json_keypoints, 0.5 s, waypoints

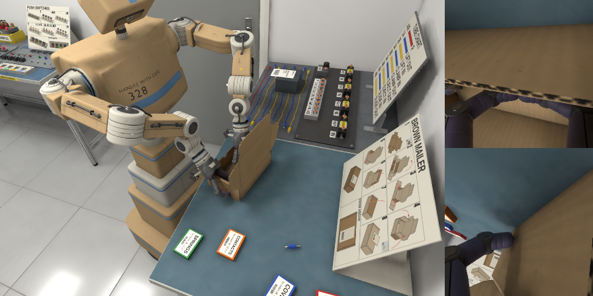R 522 -104 864, 72 -2 -70, -30 89 -34, 13, tips 0 -13 130, 0 16 131. L 492 27 856, 27 -34 -90, 10 94 -33, 0, tips 0 7 127, 0 -6 130. Base. Camera 895 -563 1643, -47 55 -69, 81 59 -8
{"right": {"points": [436.3, -101.5, 947.4, 527.2, -118.9, 869.2, 517.3, -89.6, 858.1], "thumb": [0.0, -13.2, 130.5], "index": [0.0, 16.3, 130.9]}, "left": {"points": [459.2, 68.2, 963.8, 493.1, 36.5, 852.6, 491.0, 17.7, 859.1], "thumb": [0.0, 7.2, 126.9], "index": [0.0, -6.1, 129.8]}, "base": [0.0, 0.0, 0.000]}

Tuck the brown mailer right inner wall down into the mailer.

{"right": {"points": [425.5, -100.0, 927.8, 527.8, -113.9, 865.7, 523.0, -96.1, 857.2], "thumb": [0.0, -7.4, 125.7], "index": [0.0, 4.3, 125.0]}, "left": {"points": [458.0, 70.8, 957.5, 490.5, 37.3, 846.5, 488.6, 18.7, 853.4], "thumb": [0.0, 8.5, 128.9], "index": [0.0, -4.7, 129.1]}, "base": [0.0, -0.1, 0.000]}
